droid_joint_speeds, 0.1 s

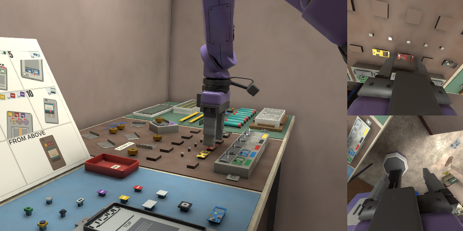R joints 151 68 69 122 1 -139 109, 338 -257 308, 0 0 -100, 0 -100 0, 94. L joints 127 8 33 91 -25 -59 94, 525 96 31, 0 0 -100, 56 -83 0, 56. Torso joints 687. Base. Camera -70 591 252, 83 -52 -21, -52 -85 3

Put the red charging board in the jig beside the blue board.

[0.00, 0.00, 0.00, 0.00, 0.00, 0.00, 0.00, 0.00, -0.02, -0.01, -0.01, -0.02, 0.00, 0.00, -0.01, 0.40, 0.000, 0.000, 0.000, 0.00]
